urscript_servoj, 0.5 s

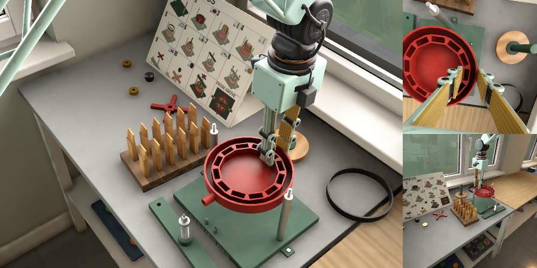R joints -2 46 90 0 45 -87, 881 31 161, -2 0 -100, 100 -1 -2, 36. Torso joints 158. Base. Camera 319 -409 906, 44 55 -71, 78 -63 -1
servoj([-0.0357, 0.8028, 1.5689, 0.0023, 0.7891, -1.5236])
rq_move(203)
set_torso([0.158])
set_base([0.000, 0.000, 0.0000])

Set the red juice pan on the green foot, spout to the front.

servoj([-0.0386, 0.8892, 1.5767, 0.0011, 0.7088, -1.5162])
rq_move(225)
